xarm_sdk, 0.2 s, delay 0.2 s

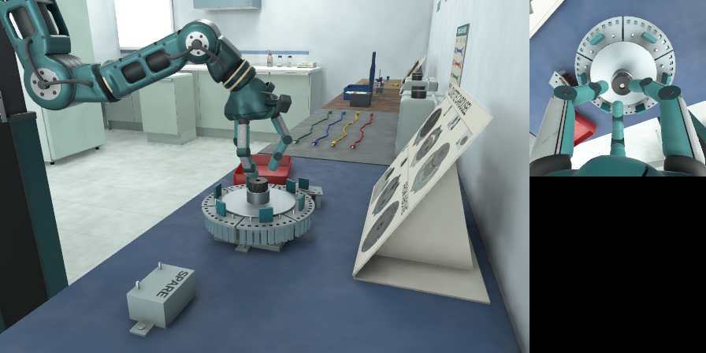R 472 183 132, 11 4 -99, -81 -58 -11, 34, tips 0 -25 152, 24 14 152, -21 12 152. Camera 797 -428 350, -43 84 -33, 89 46 0
arm.set_servo_cartesian([472.1, 182.8, 132.1, -173.6, -1.9, -54.7])
arm.set_gripper_position(196)
arm.move_thumb(0.0, -24.8, 151.5)
arm.move_index(23.8, 13.8, 151.7)
arm.move_middle(-20.6, 11.9, 151.6)

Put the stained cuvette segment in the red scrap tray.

arm.set_servo_cartesian([475.1, 211.0, 141.5, -158.0, -6.6, -49.1])
arm.set_gripper_position(215)
arm.move_thumb(0.0, -26.9, 152.5)
arm.move_index(23.9, 13.4, 152.1)
arm.move_middle(-23.2, 13.3, 151.9)
